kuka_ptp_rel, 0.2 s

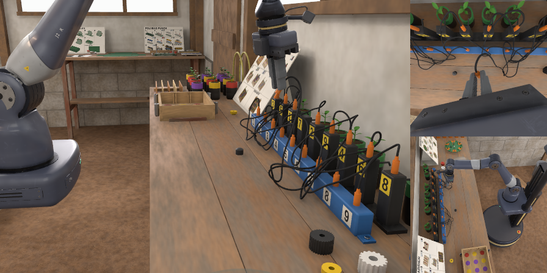R joints 7 46 47 5 77 -26, 673 -52 223, 19 6 -98, 32 -95 0, 11. Torso joints 484. Base. Camera 391 -924 373, 12 95 -30, 99 -12 0

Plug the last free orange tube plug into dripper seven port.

PTP_REL {A1 -3.43, A2 0.22, A3 0.07, A4 0.24, A5 -7.28, A6 7.33}
GRIP(0.3)
